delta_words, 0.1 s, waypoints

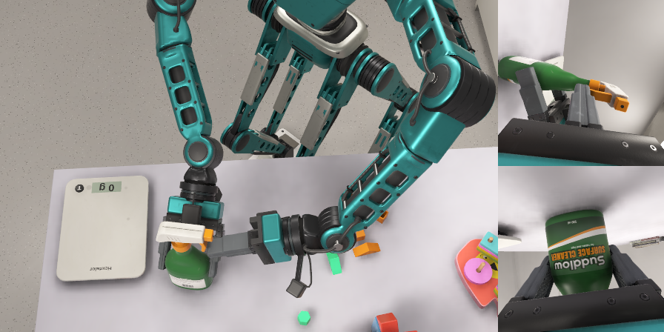R -150 1159 457, -15 48 -86, 99 0 -17, 82. L -94 1066 452, -98 21 -5, -21 -98 -1, 0. Camera 1223, -3 87 50, 100 3 0

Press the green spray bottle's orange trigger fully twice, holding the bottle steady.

R right 3 ccw 1 close 17 L right 12 up 1 near 1 tipaway 0 open 1
